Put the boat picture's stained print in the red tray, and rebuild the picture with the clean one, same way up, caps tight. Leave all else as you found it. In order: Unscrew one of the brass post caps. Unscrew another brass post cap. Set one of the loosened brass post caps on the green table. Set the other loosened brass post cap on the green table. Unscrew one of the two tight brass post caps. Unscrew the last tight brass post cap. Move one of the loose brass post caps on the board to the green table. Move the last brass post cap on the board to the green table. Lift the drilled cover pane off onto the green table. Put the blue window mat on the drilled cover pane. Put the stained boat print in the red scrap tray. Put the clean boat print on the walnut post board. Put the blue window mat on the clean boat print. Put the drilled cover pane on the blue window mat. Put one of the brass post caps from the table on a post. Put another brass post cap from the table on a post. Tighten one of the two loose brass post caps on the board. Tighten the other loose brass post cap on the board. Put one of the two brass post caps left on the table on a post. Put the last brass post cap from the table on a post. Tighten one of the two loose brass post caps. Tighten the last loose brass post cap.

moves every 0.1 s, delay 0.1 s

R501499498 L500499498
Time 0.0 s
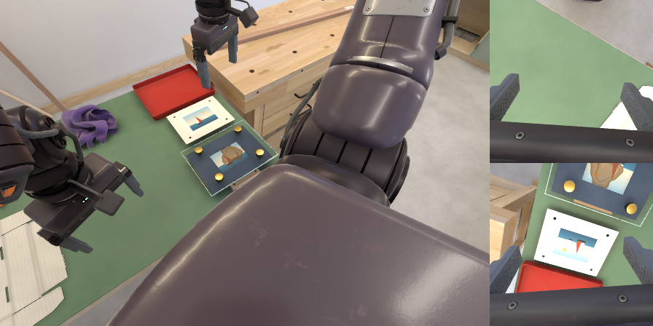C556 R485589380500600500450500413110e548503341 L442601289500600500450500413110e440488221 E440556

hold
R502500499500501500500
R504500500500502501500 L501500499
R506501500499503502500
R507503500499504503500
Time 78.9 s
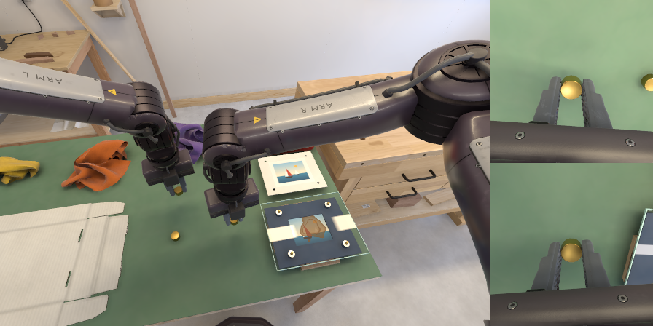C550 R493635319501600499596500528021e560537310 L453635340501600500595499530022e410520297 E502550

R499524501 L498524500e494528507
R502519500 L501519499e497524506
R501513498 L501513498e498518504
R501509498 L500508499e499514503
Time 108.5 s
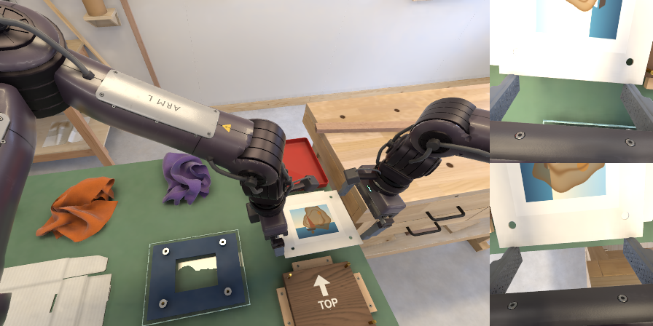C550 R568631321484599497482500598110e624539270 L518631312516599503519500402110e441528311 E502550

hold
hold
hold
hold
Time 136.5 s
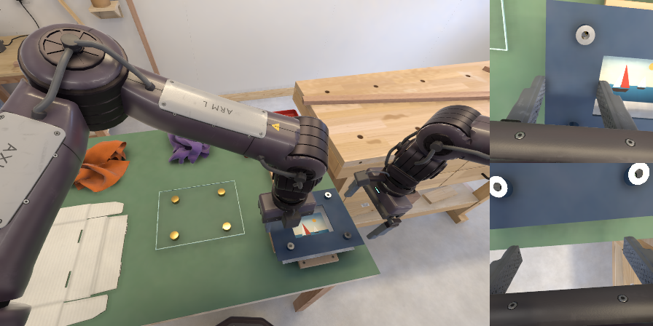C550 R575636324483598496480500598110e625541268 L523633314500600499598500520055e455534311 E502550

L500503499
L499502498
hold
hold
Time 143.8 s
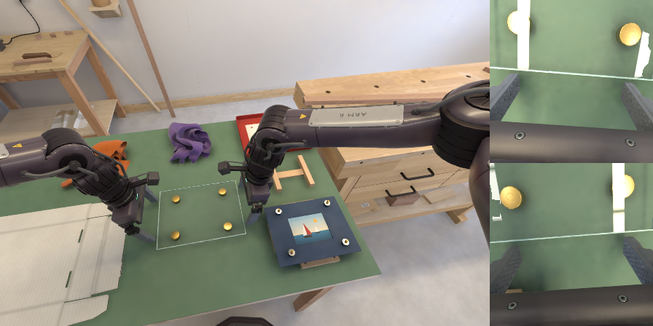C550 R502646336478598496480500598110e578547308 L438646324522597504519500402110e378547270 E502550

R498502498 L504502499
R497500498 L505500499
R497500498 L505499500
R497499498 L505499500
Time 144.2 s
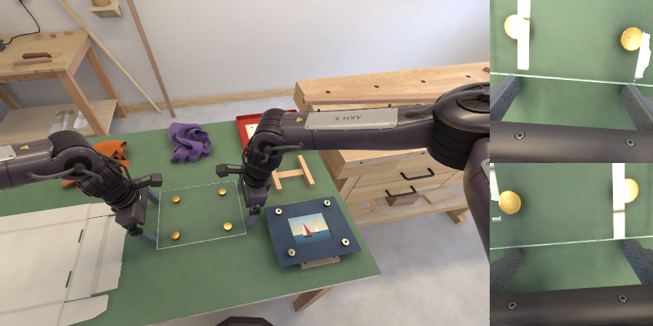C550 R500647336479598496481500598110e576548309 L440647324522598504520500402110e379547272 E502550

hold
R496499498
L505499500
hold
hold
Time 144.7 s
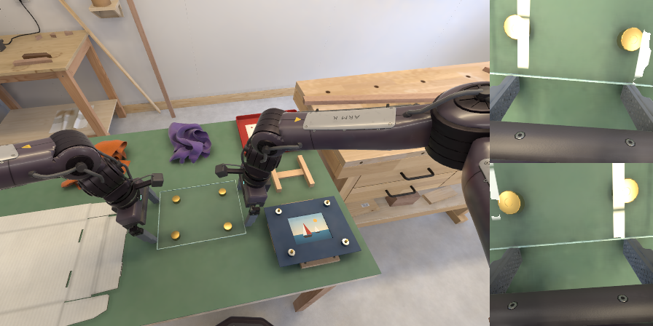C550 R500647336479598496481500598110e576548309 L440647324521598504520500402110e379547272 E502550

R496496498 L505496500
R496491498 L505491500
R496483498 L505482500
R496476497 L505475500
R496472498 L505472500
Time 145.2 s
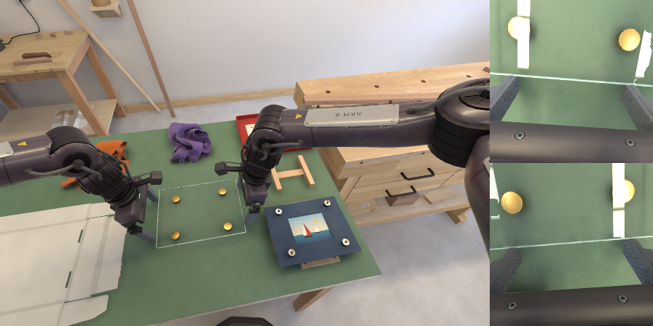C550 R500644336480598496481500598110e576546308 L440644324521598504520500402110e379546271 E502550

R496472498 L505472500
R496478498 L505478500
R496485498 L505486500
R496491498 L505492500
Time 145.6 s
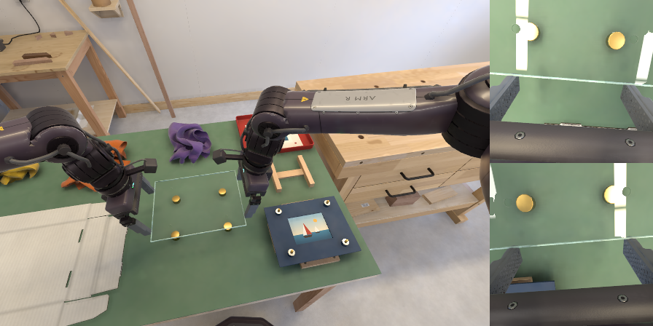C550 R500634336480598496481500598110e578541308 L440634324521598504520500402110e378544269 E502550

hold
hold
hold
R502498496 L511498499
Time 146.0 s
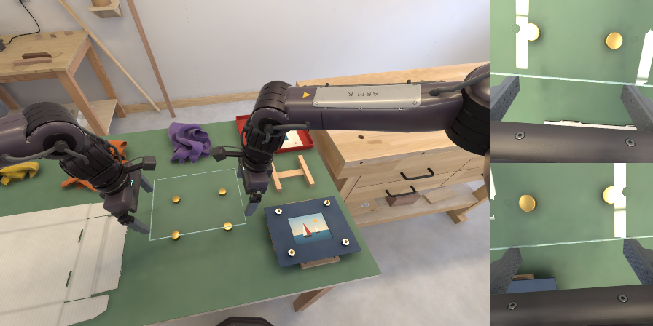C550 R500632336480598496481500598110e578540308 L440632324521598504520500402110e378544268 E502550

R509498495 L518498498
R521498494 L530497496
R532498492 L541497493
R542498489 L551498492e520493532
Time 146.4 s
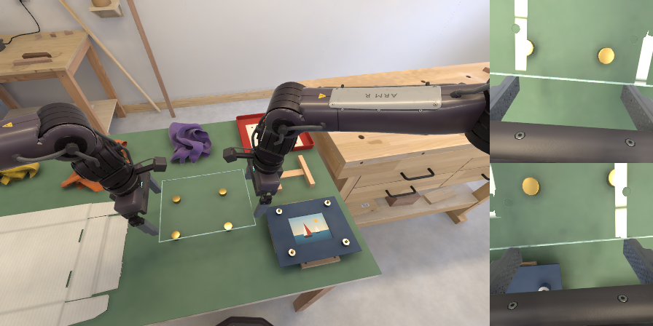C550 R508632335480598496481500598110e584539306 L448632323521598504520499402110e380543272 E502550

R549498488 L557498491e526492537
R551498488e540496475 L560498490e531494539
R552499487 L560498489
R552498487 L560498490
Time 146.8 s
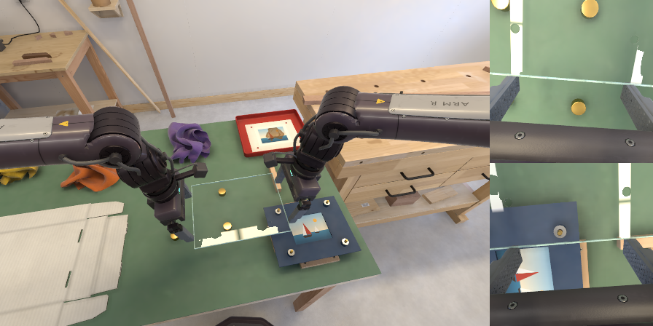C550 R530632331479598496480500598110e601538297 L469632319520598504520499402110e389540287 E502550

R552499488 L560497490
R552499487 L561497490
R552499487 L560498490e550499529
R548501488 L556500490
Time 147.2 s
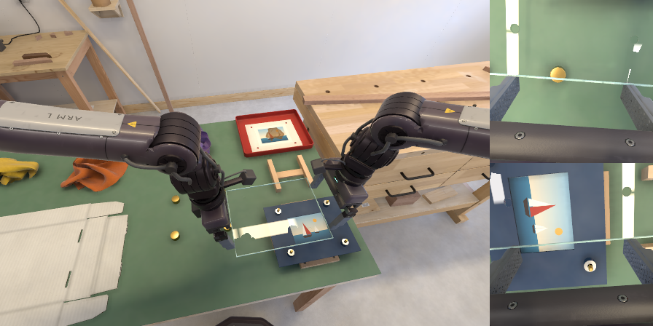C550 R554632327479598496480499598110e616538282 L493632315520598503520499402110e407540302 E502550

R542503489e516502474 L550502491
R530505491 L539504494
R519506493 L528506496
R508506496 L516505498
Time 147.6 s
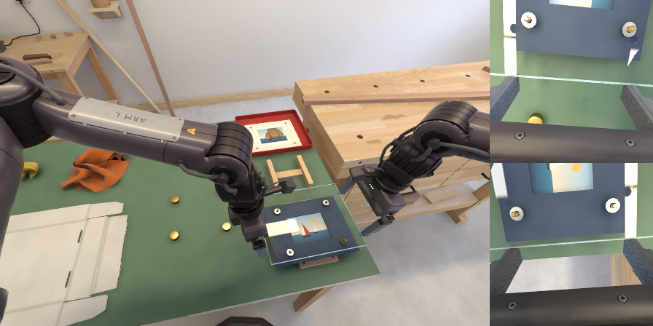C550 R571634324479598496480500598110e624540269 L511635312520598503520499402110e426541311 E502550

R500505497 L508504499
hold
R496500498 L504499500
R496499498
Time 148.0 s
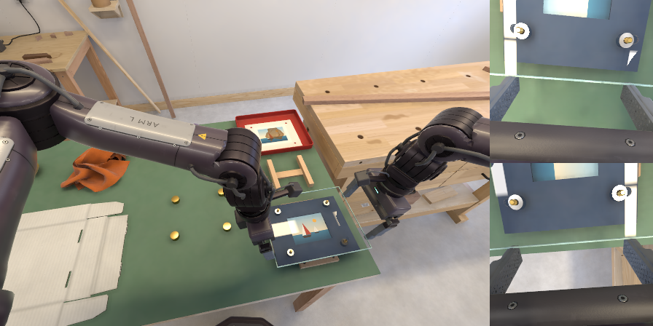C550 R574636323479598496480500598110e626541268 L513637311520598503520499402110e430543312 E502550

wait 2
L503498500
R495499498 L503499500
R495501498 L503500500
R495503498 L503502500
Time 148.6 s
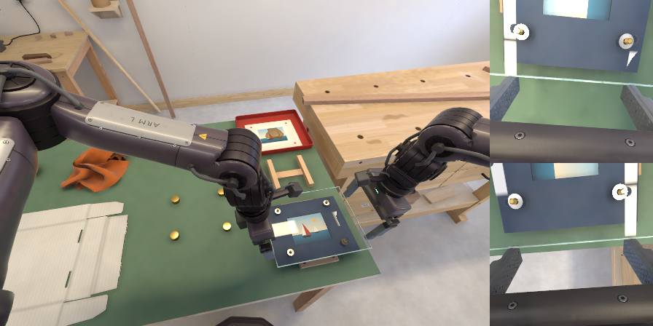C550 R574637324479598496480500598110e625541268 L513637311520598503520499402110e430543312 E502550

R495504497499501501500 L502503501501501498500
R495504497 L502504501
R495504498 L503504500
R495504498 L503504500
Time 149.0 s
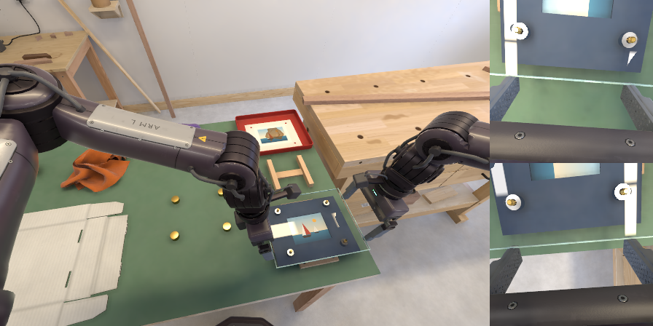C550 R574639323479598496481500598110e625542268 L513639312521598503519499402110e429544312 E502550

R495504498 L504503500
R496503498 L504502500
R495501498
L503499500
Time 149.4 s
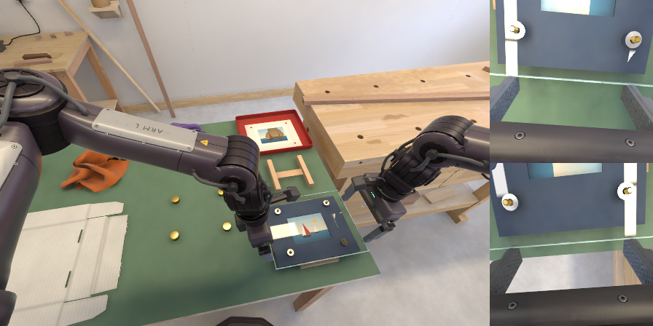C550 R574641323479598496481500598110e625542269 L513641312521598503519499402110e430546312 E502550

hold
R495499499
hold
R496499499 L502499500
R497499499 L501499499
R499499499 L499499499
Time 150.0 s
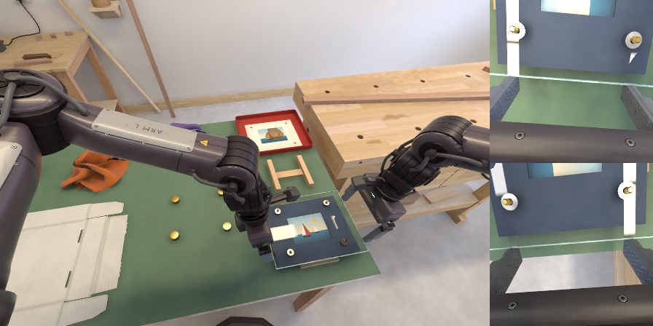C550 R574641323479598495481501598110e625543269 L513641312521598504519499402110e430546312 E502550

R501498499 L497498499
R503495500 L495495498
R502491500500500500460 L494491498500500500460
R496485501501503500460 L492485499500497500460
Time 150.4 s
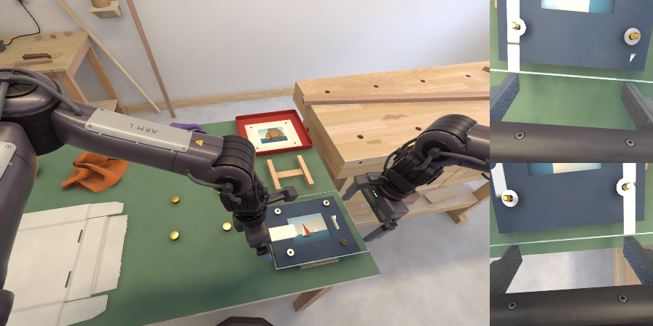C550 R575640324478597495481500598110e625543268 L512640311522597504519500402110e428545312 E502550

R486480503501507499460 L489480500500493501460
R471481507500514498500 L481482501500486502460
R457486511500520497500 L473486501499480503460
R448491514500524496460e477491537 L467491502498475503461
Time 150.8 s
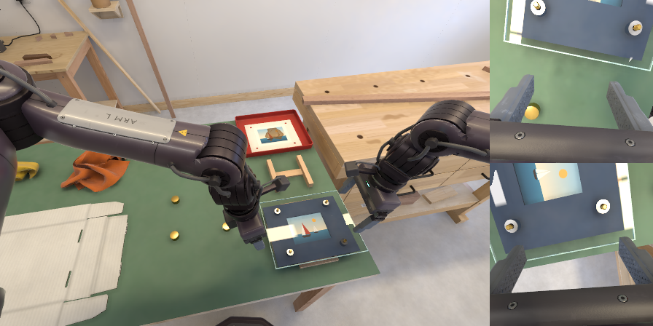C550 R566633326480598499497500600093e624541270 L506633312519598507534500406071e423542310 E502550

R444494515499527496460e468492544 L464494502498473503500
R442495516499528496469e461494546 L464496501498472503500
R443495515499529496500e454496545 L464496500497472504500
R443496514499529497500 L464497500497472504500e483490490
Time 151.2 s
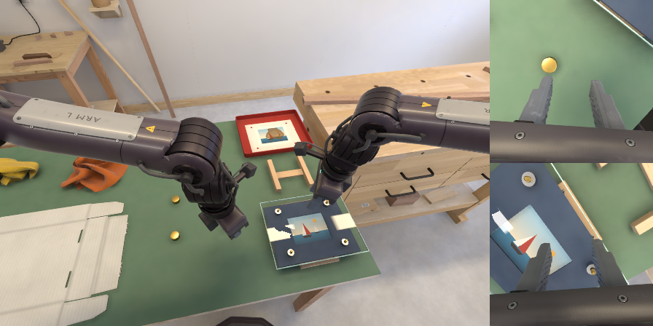C550 R542630333487599505536500593040e611537287 L491630312511599510569499428040e414540306 E502550

R443498514499528497500 L464499500497472503500e482486488
R443501514498528497500 L465501500497472502500e480494487
R442503513497528497500e436503528 L465502500496472502500e480500487
R443504513497528498500e432500521 L465504500496472502500e481495486
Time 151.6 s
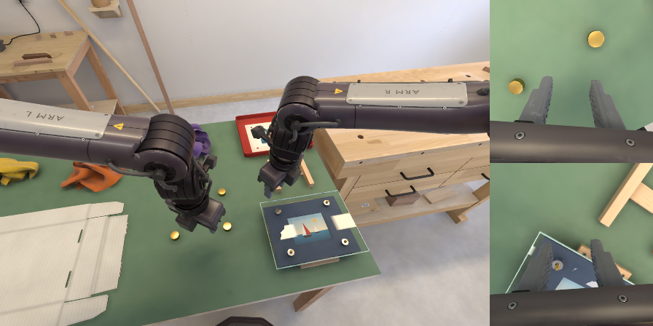C550 R517630339495600505572500570040e588538304 L475630313503600507593500463040e406536301 E502550

R444504513497528498500e430498513 L465504500496472501500e481497484
R446505512497527498500e431505507 L468505499496473501500e477503483
R450507511498525499500e437514502 L471507499497475500500e481507484
R463512508499519500500 L478512500498481500500
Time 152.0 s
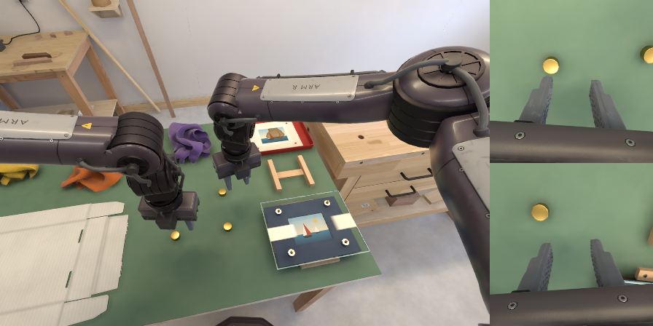C550 R493633345500600501594500535040e558538310 L461633313500600502600500504040e397536293 E502550

R477516506499512500500 L487516500498488500500
R491515503 L495515499499495501500
R499511500 L500511499
R502505499 L501505499
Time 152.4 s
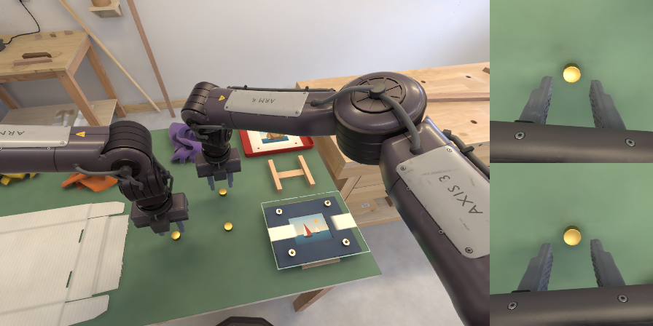C550 R484639347501600499598499520040e543545309 L456639313500600500598500520040e393540290 E502550

L501501498500500500500
hold
hold
R501502499500501500500 L501502500
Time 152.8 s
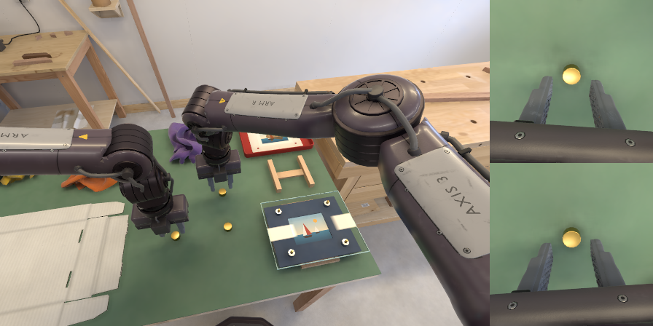C550 R484640347500600500598500520040e543546309 L455640313500600500598500520040e393541290 E502550

R501505499 L501505500
R502509499 L501509499
R502511499 L501511499
R501512499 L501512499
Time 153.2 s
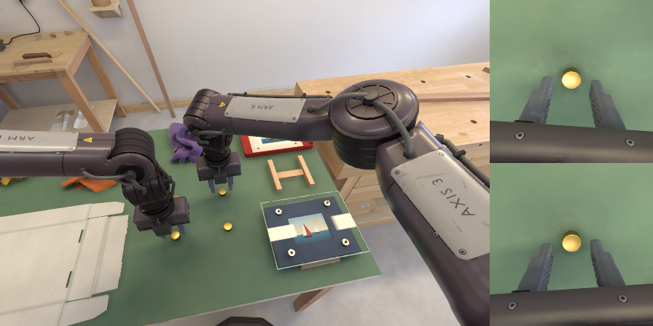C550 R484643347500600499598500519040e542547309 L455643313500600499598500520040e393542291 E502550

R501511499 L500511499
R501508499 L500508499
R501504499 L501505499
R501501499
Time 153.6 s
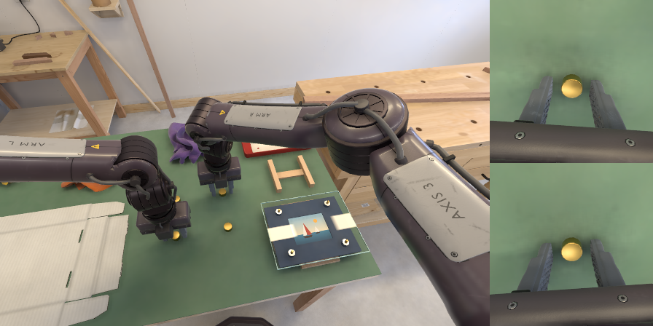C550 R484648347500600500598500520040e541550309 L455648313500600499598500519040e394544292 E502550

hold
R502499499501500500460 L501499499501500500460
hold
hold
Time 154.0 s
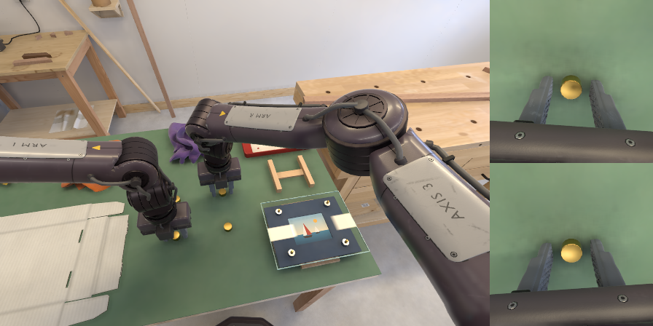C550 R484648348501600500598499520040e541551309 L456648313500600500598500519040e394545292 E502550

hold
hold
hold
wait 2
R501493498 L501492499
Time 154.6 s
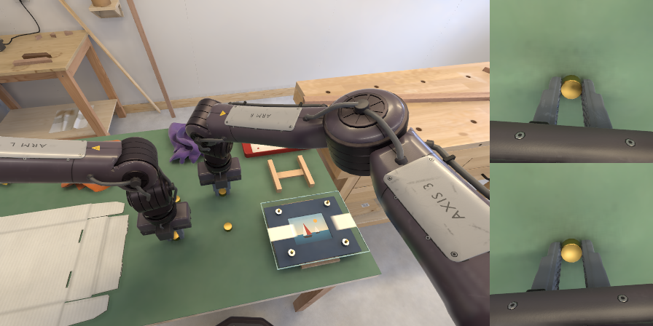C550 R484648348501600500598499519021e541551309 L455648313500600500598500520022e394545292 E502550

R501484498 L501484499
R504473498500498500500 L504473498500497500500
R509466497499494500500 L509466496500493500500e502483499
R522469494499485500500 L522469495500483500500
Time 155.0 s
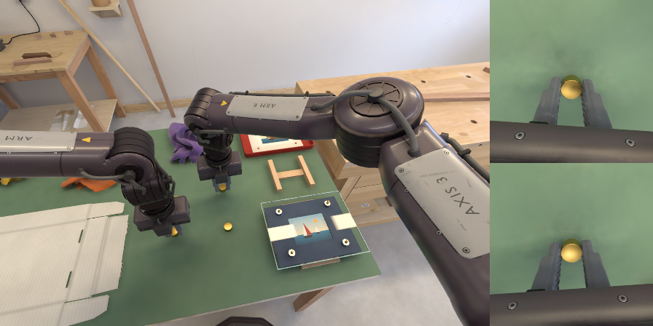C550 R485640347500600500598499522021e544547309 L457640313500600500597500523022e393542290 E502550

R536477492500475500500 L536477493499472500500e526485520
R547486491500468501500 L546486491499463501500e538486528
R552492490499464500500 L551492491500457501500e543492529
R555494489499461500500 L555494489500454500500
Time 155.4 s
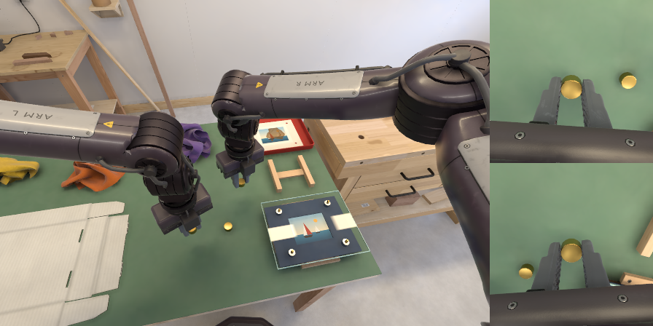C550 R502631345500600500581500558021e559536310 L472631310499600500577500563022e403535298 E502550

R556494488500459500500e544479488 L556494488500452499500e552497523
R557494488500458500500 L557494488500450499500e557487518
R558495488500457500500 L557495489500450500500e560489513
R558495488500457500500 L558495489500450500500e559492508
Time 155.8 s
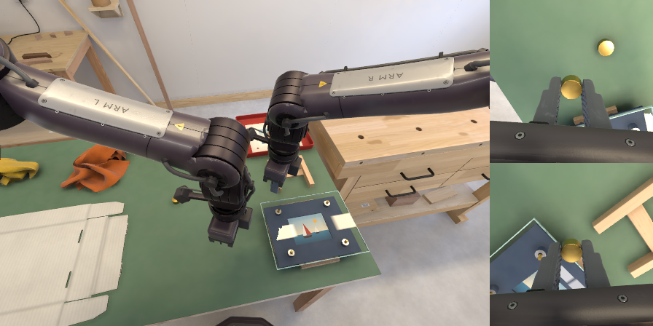C550 R526629340500600500532500595021e579527304 L497629306500600500516500599022e426532309 E502550

R557495488500458500500e542496477 L558495489501451500500e557498504
R553495489500460499500e543507477 L553496489501454499500e553497499
R548496490500464499500e536507478 L548497489500458499500e546500496
R535497493500472499500 L535497493500468499500e532506497
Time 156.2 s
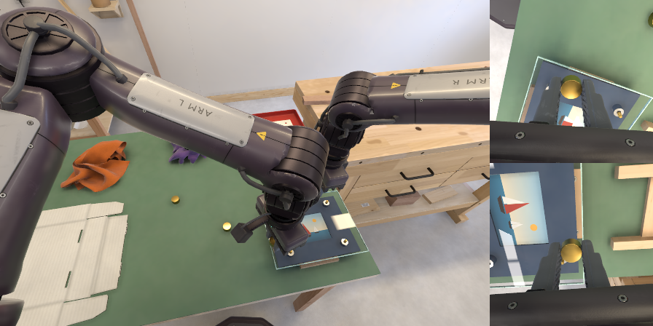C550 R549627336499600500471499596021e598525294 L520627302499600500448499585022e451530311 E502550

R521498495500482499500 L520498495500480499500e518507498
R508498497500491499500 L508498498500490499500
R501498499
hold
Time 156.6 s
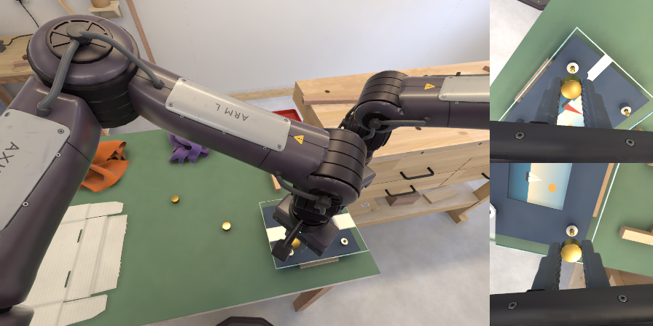C550 R558626335500600500450500586021e606524288 L529626301500600500427500568022e460531310 E502550

hold
hold
hold
R498499499 L498499499
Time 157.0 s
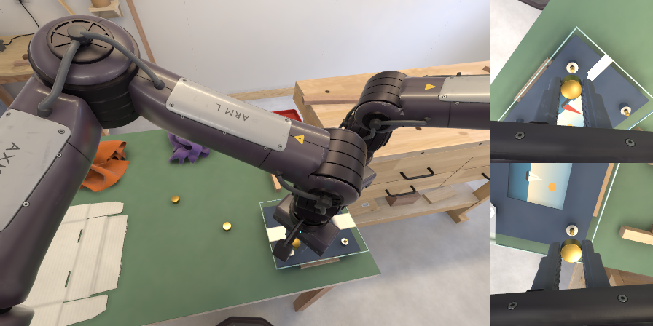C550 R558627334500600500450500587021e606524287 L529626300500600500427500568022e461531310 E502550

R497499499 L497500499
R497499499 L497500499
hold
hold
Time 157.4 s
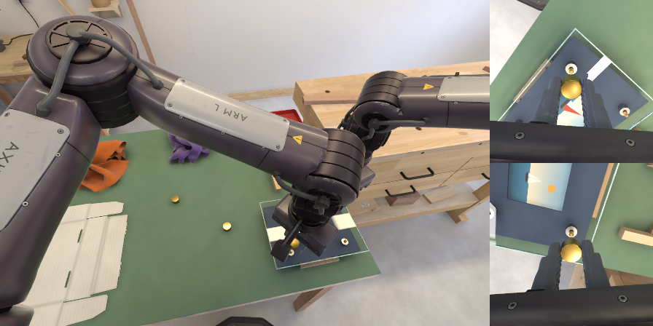C550 R558627334500600500450500587021e606524288 L529627300500600500427500568022e460531310 E502550

R499501499500499500500 L499501499
R499504499500498500500 L499504499
R499509499500497500500 L499509499500502500500
R499512499500496500500 L499513499
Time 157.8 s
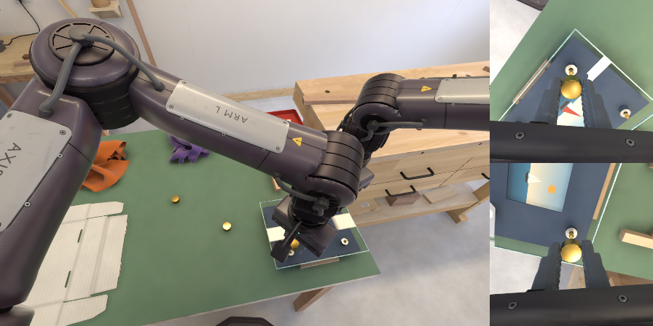C550 R558628335500600500448500586021e606525288 L529628301500600500427500569022e460532310 E502550

R499513499500496500500 L500514499500502500500
R499513499500496500500 L500513499
R499510499 L499510499
R499507499500499500500 L499507498
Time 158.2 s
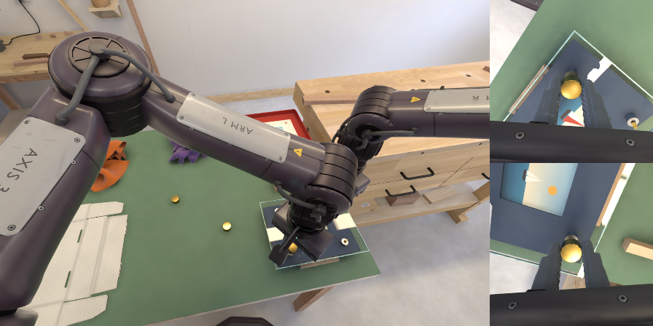C550 R558634334500600500443500582021e605527290 L529634300500600500429500571022e462535310 E502550

R499504499 L499505499
R499503498 L499503499
R499502498 L499502499
R499501498
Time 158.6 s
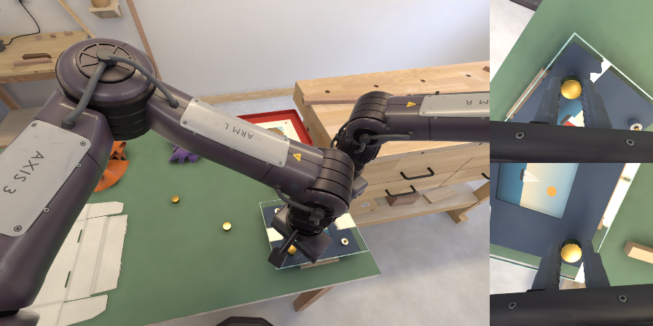C550 R558636335500600500443500582021e605529291 L529637300500600500429500571022e462537311 E502550

L499501499
L499501499500501500500
hold
hold
R498501499500525500500 L499501499500525500500e505491497
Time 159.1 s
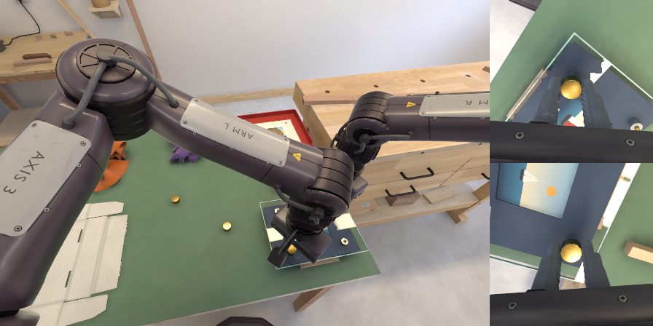C550 R558636335500600500443500582021e605529291 L529637301500600500430500571022e463537311 E502550

R498501499500550500500e508519500 L499501499500550500500
R499501499500559500500 L499501499500559500500
R499501499500559500500 L499501499500559500500
R499501499500560500500 L499501498500559499500e508482492
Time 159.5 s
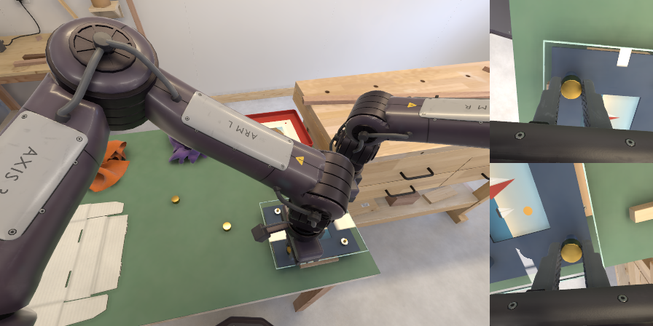C550 R558637335500600500509500600021e607534291 L529637301500600500491500600022e465531309 E502550

R499501499500560500500e501507501 L499501498500560500500
R499501499500560501500 L499501498500560500500
R499501499500560500500e502506500 L499501498500560500500
R499501499500560500500 L499501498500560500500e506494495
